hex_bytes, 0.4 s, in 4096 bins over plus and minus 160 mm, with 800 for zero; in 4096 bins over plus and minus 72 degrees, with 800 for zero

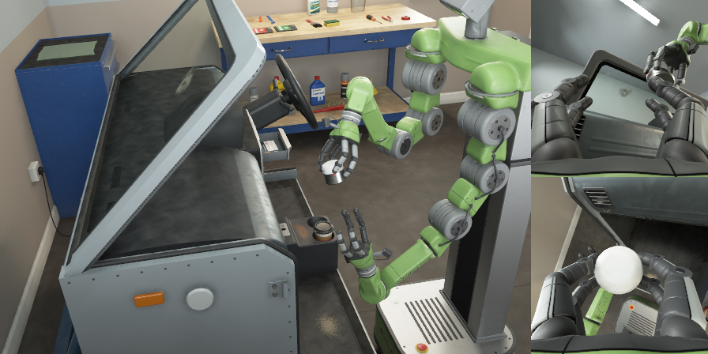R 161 754 1369, -37 77 -53, -49 32 81, 47, tips 19 -32 146, 18 31 146, -18 33 146, -18 -34 146. L 191 864 1250, -33 -94 6, 27 -3 96, 85, tips 18 50 147, 18 -51 147, -18 -51 147, -18 50 147. Camera 1429, -3 49 87, 100 5 0

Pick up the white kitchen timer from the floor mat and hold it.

69A80B98A800800800BFB8008008008008008008008008008008008006E4B127757437DE4C2550800800800800800800800800800800800800
